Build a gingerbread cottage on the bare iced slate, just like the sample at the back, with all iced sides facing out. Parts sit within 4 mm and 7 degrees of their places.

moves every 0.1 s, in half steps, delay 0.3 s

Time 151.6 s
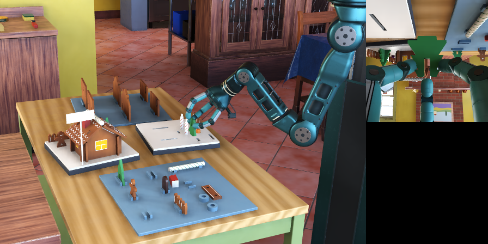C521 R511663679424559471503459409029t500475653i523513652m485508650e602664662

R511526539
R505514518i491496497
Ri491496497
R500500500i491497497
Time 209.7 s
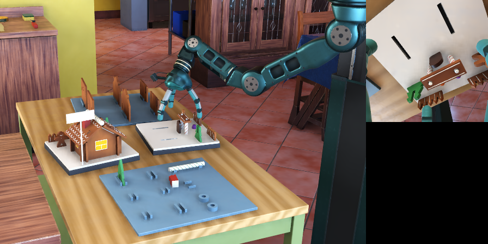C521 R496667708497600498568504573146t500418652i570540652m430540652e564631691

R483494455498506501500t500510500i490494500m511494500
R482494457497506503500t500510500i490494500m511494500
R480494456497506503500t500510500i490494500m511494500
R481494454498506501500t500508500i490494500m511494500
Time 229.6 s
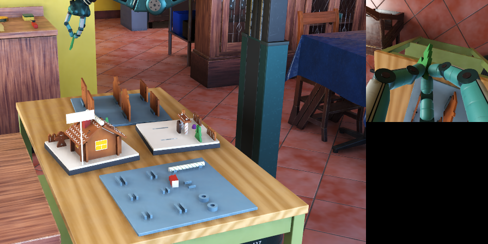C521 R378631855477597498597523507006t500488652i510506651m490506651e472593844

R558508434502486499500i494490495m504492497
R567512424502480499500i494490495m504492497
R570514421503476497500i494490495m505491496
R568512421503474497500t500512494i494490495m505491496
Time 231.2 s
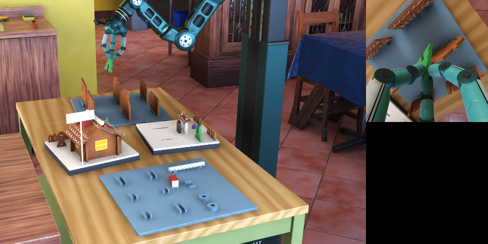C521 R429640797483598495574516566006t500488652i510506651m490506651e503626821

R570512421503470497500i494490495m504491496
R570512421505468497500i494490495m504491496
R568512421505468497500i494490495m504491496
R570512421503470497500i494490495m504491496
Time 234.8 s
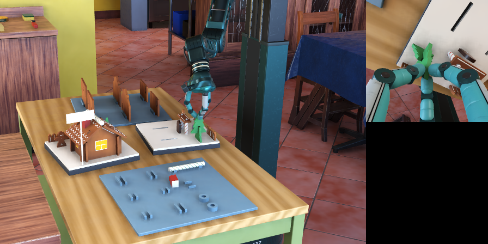C521 R516665697496600505464494593007t500488652i510506651m489506651e530616774

R500518500i497495498m501495499
R500520500i497495498m501495499
R500516500i497495498m501495499
R500510500i497495497m501495498
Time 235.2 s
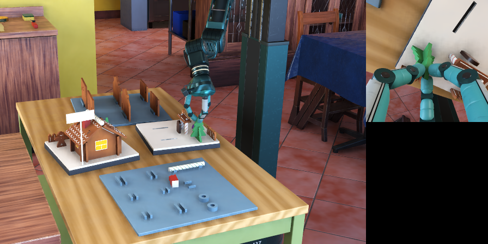C521 R516669697496600504464494593008t500488652i510506652m489506651e530617774

Ri497495497m501495498
Ri497495498m501495499
Ri497495498m501495499
Ri497495498m501495499
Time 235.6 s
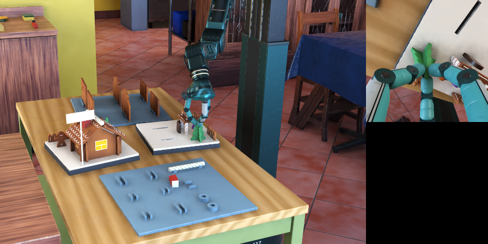C521 R516672697496600504464494593007t500488652i510506651m489506651e530617774

Rt500506497i498496498m501496499
Rt500502499i499498499m500498499
Rt500499500i501500500m499500500
Rt500499500m499501500
Rt500498500i502501500m498501500
Rt500498500i502501500m498501500
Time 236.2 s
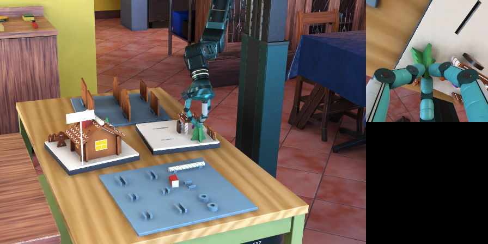C521 R516672697496600504464494593008t500488652i510506652m489506651e530617775

Rt500495500i504503500m496502500
Rt500495500i505503501m496502501
Rm496502501
hold
Rt500499500i502501500
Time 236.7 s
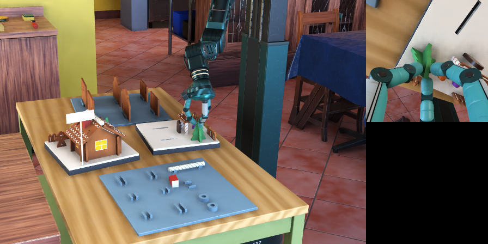C521 R516672697496600504464494593016t500483653i514508652m486508651e530617775

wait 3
R499480502t500499500i501501500m498501500
R499458504
R492444512499504498500
R484440524497508495500
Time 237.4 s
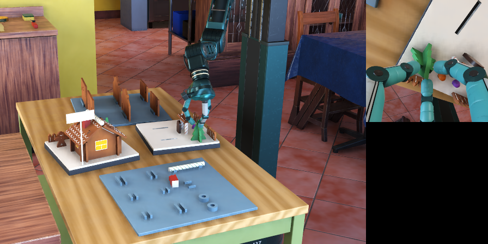C521 R516672697496600504464494593023t500480652i518510652m483510652e530617775

R473442546495514494500
R463446566496516493500
R455458578494516492500
R449472583494516492500
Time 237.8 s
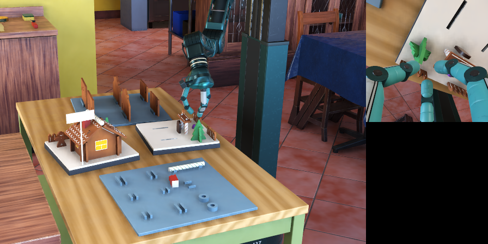C521 R515661700497600503467497594026t500479652i518511652m481511652e529618776

R448484587496516493500
R448492589498516493500
R448500589498514493500
R448504589495514494500
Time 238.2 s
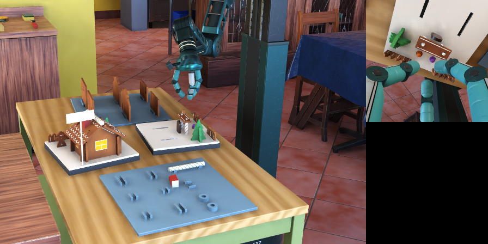C521 R505651716503600497479503598026t500479652i518511652m481511652e526625787

R448510589495514494500
R448514587496514493500
R448520587496514493500
R449524585495514494500
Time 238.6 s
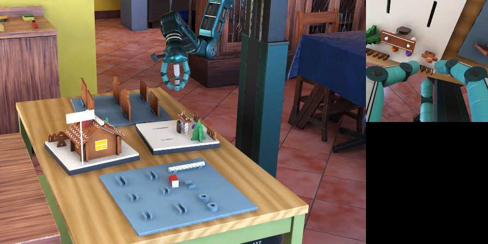C521 R494650735507599493490508599026t500479652i518511652m481511652e523630800

R451528583495514494500
R452532581495516494500
R453538578496516493500
R458540569494516492500
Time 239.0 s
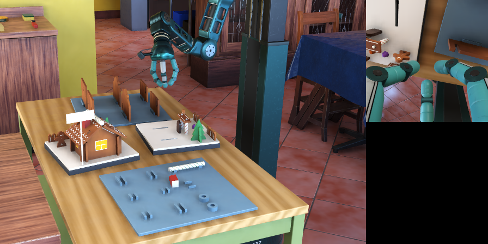C521 R483654754511599487502513599026t500479652i518511652m481511652e523633812

R468536549495516494500
R480528531497514495500
R491516514
R499506504500502500500
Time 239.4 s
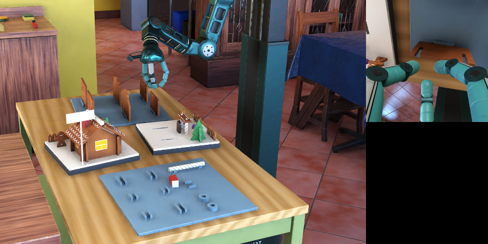C521 R473662771515597481514517597026t500479652i518511652m481511652e524635821

hold
hold
R501512496
R502526492
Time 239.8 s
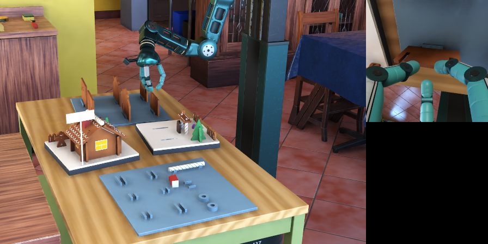C521 R471666775516596478521518596026t500479652i519511652m481511652e525635823

R503534490
R503534490
R502530492
R502524494
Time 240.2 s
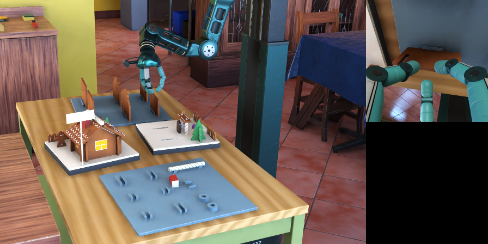C521 R471669775516596479521518596026t500479652i519511652m481511652e526636823

R501514496
hold
hold
hold
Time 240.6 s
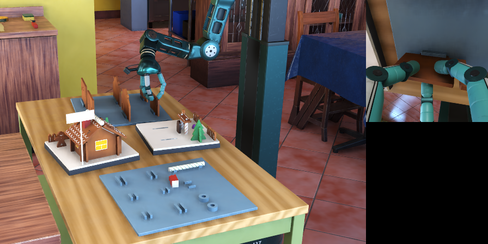C521 R471676773516596479521518596026t500479652i519511652m481511652e527636823

Rt500505500i496498500m504498500
hold
Rt500505500i496498500m504498500
Rt500505500i496498500m504498500
Rt500505500i496498500m504498500
